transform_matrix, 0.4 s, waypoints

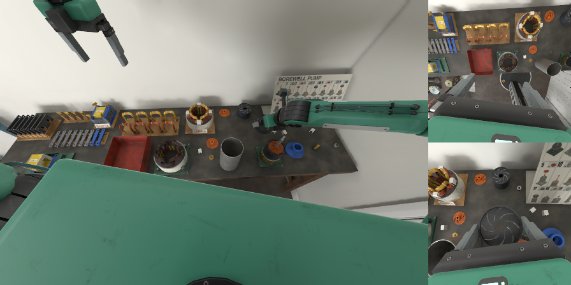R 570 -148 223, 47 22 -86, 43 -90 0, 95. L 460 385 525, 0 0 -100, 0 -100 0, 110. Base. Camera 121 13 749, 49 9 -86, 18 -98 0
right matrix: 0.775 0.427 0.465 0.570 0.367 -0.904 0.217 -0.148 0.513 0.003 -0.858 0.223; gripper: 0.095
left matrix: 1.000 0.001 -0.002 0.460 0.001 -1.000 -0.003 0.385 -0.002 0.003 -1.000 0.525; gripper: 0.110
base: 0.000 0.000 0.000

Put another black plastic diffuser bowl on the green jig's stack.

right matrix: 0.777 0.426 0.463 0.519 0.368 -0.905 0.215 -0.223 0.511 0.003 -0.860 0.280; gripper: 0.086
left matrix: 1.000 0.001 0.000 0.460 0.001 -1.000 -0.002 0.385 0.000 0.002 -1.000 0.525
